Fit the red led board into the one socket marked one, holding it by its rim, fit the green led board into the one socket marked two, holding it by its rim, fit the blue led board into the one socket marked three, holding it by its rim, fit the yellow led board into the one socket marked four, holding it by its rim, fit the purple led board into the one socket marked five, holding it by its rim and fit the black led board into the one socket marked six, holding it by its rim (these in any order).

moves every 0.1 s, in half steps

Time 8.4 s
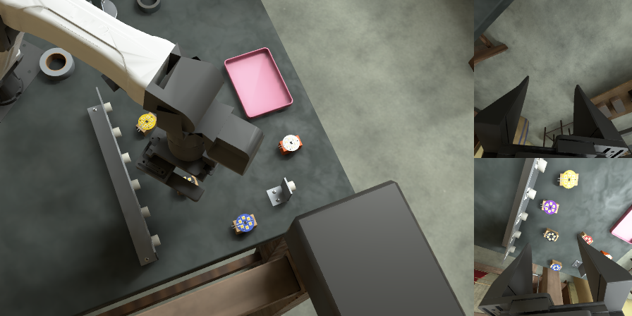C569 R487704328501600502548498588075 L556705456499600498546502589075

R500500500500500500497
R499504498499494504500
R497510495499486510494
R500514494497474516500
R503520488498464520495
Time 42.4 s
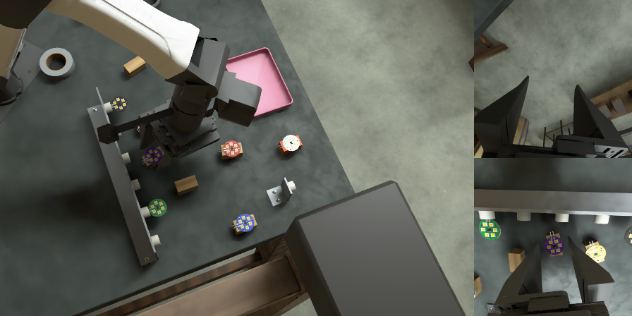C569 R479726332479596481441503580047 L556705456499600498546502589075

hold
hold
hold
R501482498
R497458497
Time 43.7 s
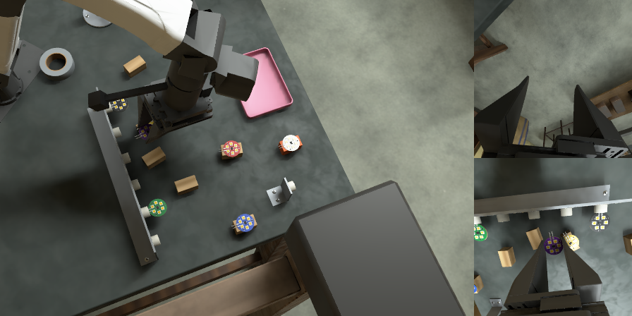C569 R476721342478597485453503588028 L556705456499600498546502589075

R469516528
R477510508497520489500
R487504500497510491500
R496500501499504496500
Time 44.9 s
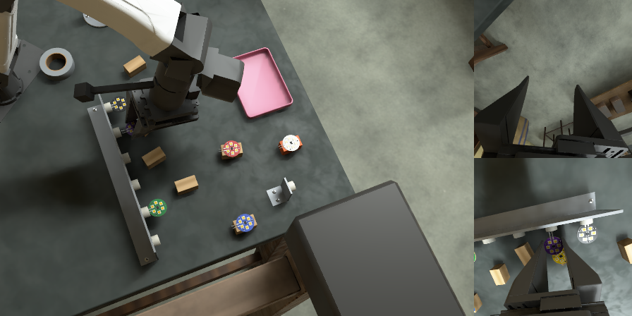C569 R470724344477596487462503592028 L556705456499600498546502589075

R501502498500500500500
R502500501500498500500
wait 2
R508502500497506495500
R515504500497512491500
R510502501496510493500
R506500500499504498500
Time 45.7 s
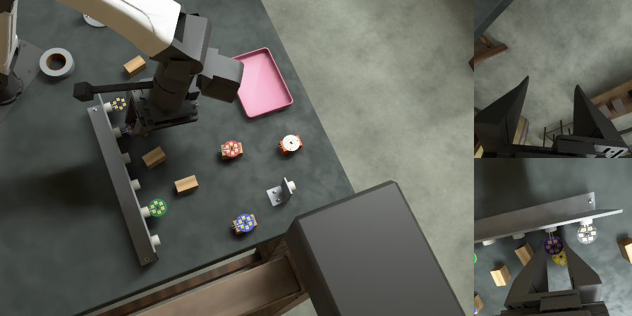C569 R470724344477596487463504593028 L556705456499600498546502589075

R504500499
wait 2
R487492502500500506500
R474484505502498515500
R470482504
R470482502502500515500
R465482498501500519500
R456480493498500522500
R443476489496500526500
R431472486494500527500
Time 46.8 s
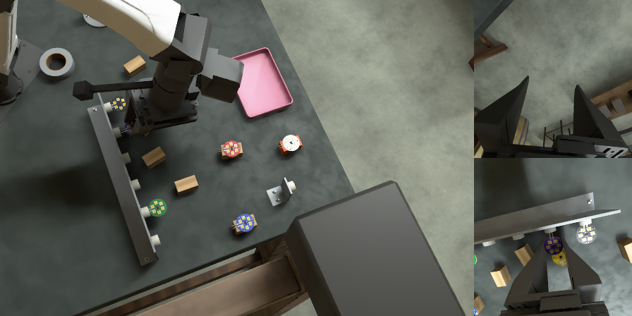C569 R470724344476596487463503593028 L556705456499600498546502589075

R429470485
hold
hold
R433472487
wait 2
R411462484494498536500
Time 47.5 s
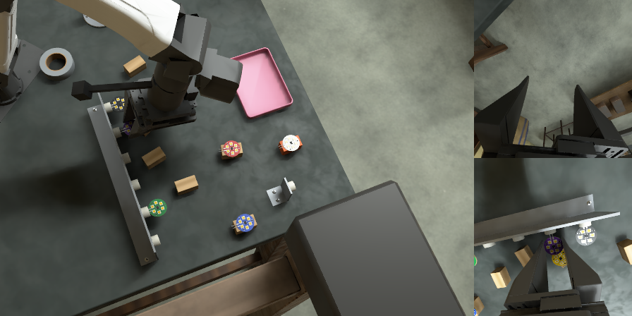C569 R469724344475596487463503593028 L556705456499600498546502589075

R389454482492496548500
R366444479493494558500
R350436479492494569500
R348434478492494571500
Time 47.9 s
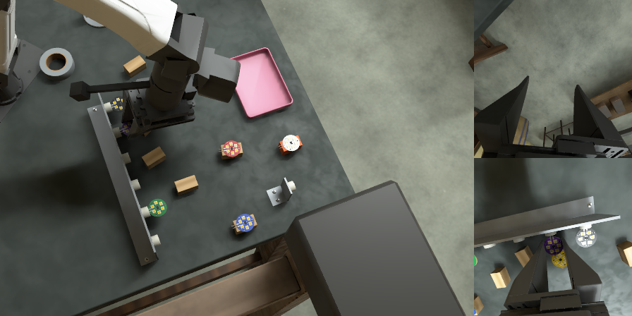C569 R468724344475596486462503592028 L556705456499600498546502589075

R354436478491496566500
R386448485495498553500
R415464490497498539500
R443476494499498525500
R473488498501498511500
R506498502503498497500
R532504505504498487500
R524502505505498491500
R510500503503498497500
R504498501
R504498499502498499500
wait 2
R504498501502498499512
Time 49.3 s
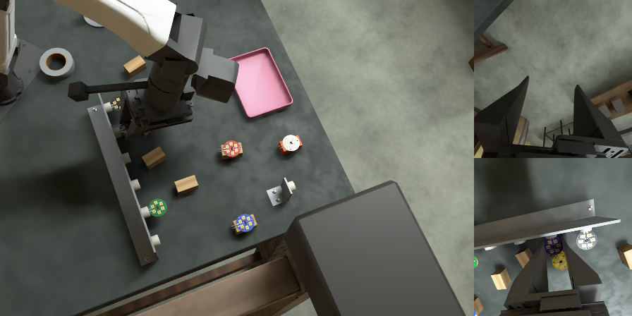C569 R468724344476596486462504592028 L556705456499600498546502589075

hold
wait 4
R502476501
R502458499502496499500
R508458500499490502500
